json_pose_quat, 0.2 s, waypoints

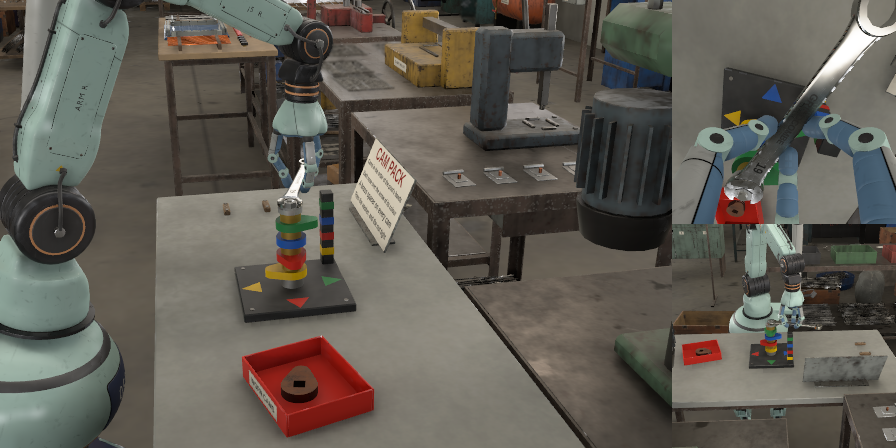R 368 167 178, -7 1 -100, 96 -28 -7, 26, tips 0 -15 148, 18 16 147, -19 16 148. Base. Camera 186 -1155 640, 17 91 -38, 98 -19 0
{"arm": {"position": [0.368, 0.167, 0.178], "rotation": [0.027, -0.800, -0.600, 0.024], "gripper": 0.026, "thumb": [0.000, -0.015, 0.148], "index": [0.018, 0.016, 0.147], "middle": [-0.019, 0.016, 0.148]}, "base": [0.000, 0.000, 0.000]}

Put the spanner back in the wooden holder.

{"arm": {"position": [0.368, 0.170, 0.179], "rotation": [0.028, -0.799, -0.600, 0.024], "gripper": 0.011, "thumb": [0.000, 0.000, 0.142], "index": [0.018, 0.008, 0.146], "middle": [-0.018, 0.010, 0.146]}}
